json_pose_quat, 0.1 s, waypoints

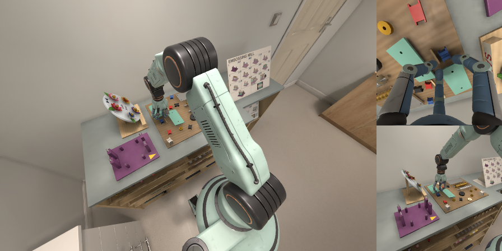R 561 79 67, 0 0 -100, 84 55 0, 27, tips 0 -14 147, 33 19 147, -12 7 147. Base. Camera 33 176 691, 50 -27 -82, -47 -88 0
{"arm": {"position": [0.561, 0.079, 0.067], "rotation": [0.001, 0.475, 0.880, 0.001], "gripper": 0.027, "thumb": [0.000, -0.014, 0.147], "index": [0.033, 0.019, 0.147], "middle": [-0.012, 0.007, 0.147]}, "base": [0.000, 0.000, 0.000]}

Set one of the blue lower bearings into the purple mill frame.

{"arm": {"position": [0.560, 0.080, 0.049], "rotation": [0.001, 0.478, 0.879, 0.001], "gripper": 0.028, "thumb": [0.000, -0.014, 0.146]}}
